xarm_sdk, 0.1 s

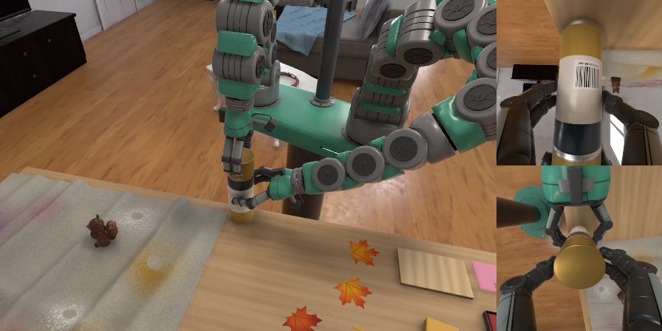R 480 21 954, 0 0 -100, 96 26 0, 56, tips 0 -38 145, 12 36 146, -12 35 146. L 479 27 860, 22 -85 -47, 97 25 0, 59, tips 0 38 145, 12 -38 146, -12 -37 146. Camera 987 387 1452, -64 -43 -63, -56 83 0
right.set_servo_cartesian([480.3, 20.8, 953.5, 179.8, 0.2, 105.3])
right.set_gripper_position(378)
right.move_thumb(0.0, -37.6, 145.1)
right.move_index(11.5, 35.7, 146.3)
right.move_middle(-11.5, 35.4, 146.4)
left.set_servo_cartesian([479.0, 27.0, 859.8, 179.8, 62.0, 104.5])
left.set_gripper_position(396)
left.move_thumb(0.0, 38.4, 145.2)
left.move_index(11.5, -37.6, 146.4)
left.move_middle(-11.5, -37.4, 146.4)

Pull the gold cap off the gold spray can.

right.set_servo_cartesian([480.2, 20.8, 959.5, 179.9, 0.2, 105.1])
right.set_gripper_position(278)
right.move_thumb(0.0, -10.0, 137.2)
right.move_index(11.5, 12.8, 141.2)
right.move_middle(-11.5, 12.7, 141.4)
left.set_servo_cartesian([479.0, 27.1, 859.3, 179.8, 62.0, 104.6])
left.set_gripper_position(296)
left.move_thumb(0.0, 9.8, 137.5)
left.move_index(11.5, -13.7, 141.4)
left.move_middle(-11.5, -13.5, 141.5)
